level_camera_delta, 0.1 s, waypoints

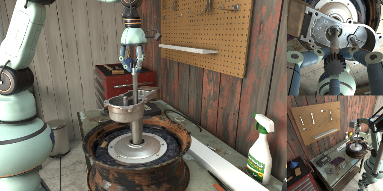R -37 144 813, 1 100 0, -57 0 -82, 19, tips 0 -18 145, 14 9 144, -16 8 145. Base. Camera 610, -1 30 95, 100 3 0

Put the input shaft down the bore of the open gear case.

R500541499499500497485t501508496i491495495m509495496 B500500500
